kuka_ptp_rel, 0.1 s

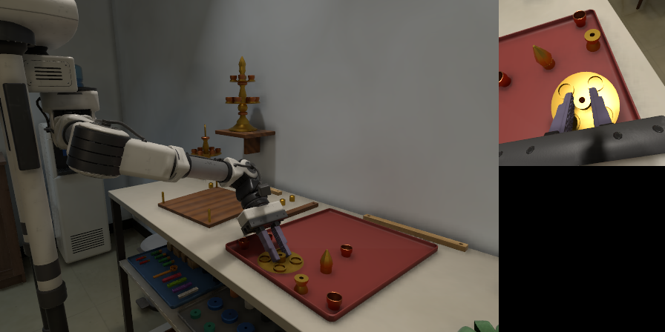R joints 101 90 -108 110 41 -88 -67, 537 -490 24, -6 -71 -71, -100 9 0, 25. Torso joints 601. Base. Camera 58 -953 387, 63 75 -22, 77 -64 -1

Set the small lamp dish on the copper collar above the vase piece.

PTP_REL {A1 0.38, A2 1.08, A3 1.41, A4 0.81, A5 1.35, A6 -0.74, A7 -0.63}
GRIP(11.8)
